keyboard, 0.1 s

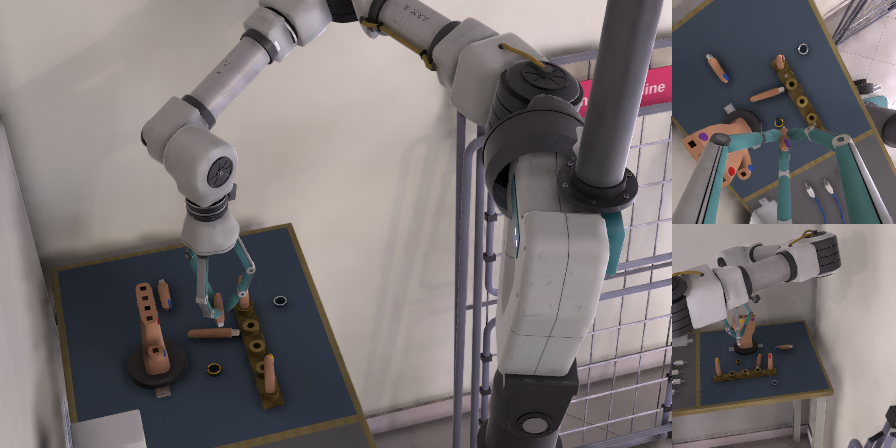R -180 1211 1124, 0 100 0, 70 0 -72, 9, tips 0 -11 199, 10 5 200, -9 5 199. Base. Camera 1357, 0 68 73, 100 0 0

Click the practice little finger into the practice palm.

> a20 r12 w5 e1 x9
